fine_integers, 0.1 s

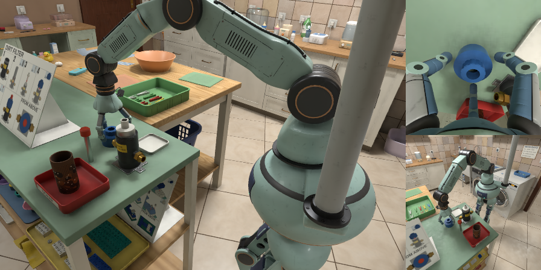R 621 -18 887, -1 1 -100, -91 42 1, 87, tips 0 -52 147, 44 26 147, -45 26 147. Base. Camera 52 662 1391, 26 -81 -52, -94 -34 5
62078,-1756,88667,16881,-26435,-154,8736,0,-5188,14680,4444,2594,14706,-4467,2603,14694,0,0,0

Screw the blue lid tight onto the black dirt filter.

62082,-1757,86967,16891,-26460,-126,8766,0,-5211,14681,4471,2621,14706,-4479,2586,14725,-24,-5,-3
